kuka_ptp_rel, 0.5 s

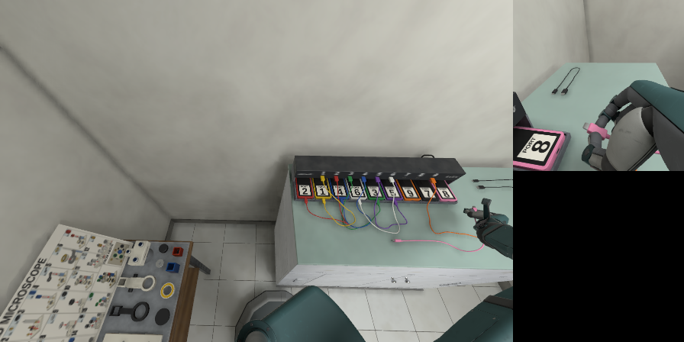R joints -3 62 74 -11 58, 840 78 94, 46 54 -71, 77 -64 1, 1, tips 19 35 106, 19 56 107, 6 46 63. Torso joints 863. Base. Head 60 55. Camera -24 235 784, 29 50 -82, 87 -50 0

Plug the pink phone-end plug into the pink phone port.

PTP_REL {A1 -1.59, A2 15.40, A3 -25.47, A4 17.80, A5 -10.67}
GRIP(0.0)
